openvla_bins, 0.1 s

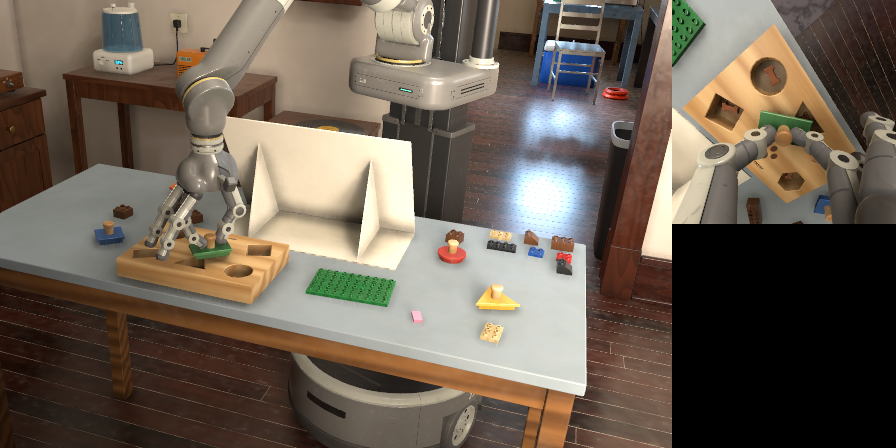R -243 23 1356, -4 91 41, -85 19 -50, 16, tips 0 -22 176, 30 106 171, 0 17 179, -30 106 171. Camera 677, 5 -91 -41

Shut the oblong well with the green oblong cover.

110 127 129 128 133 130 2 128 128 128 128 128 128 128 128 128 128 128 128
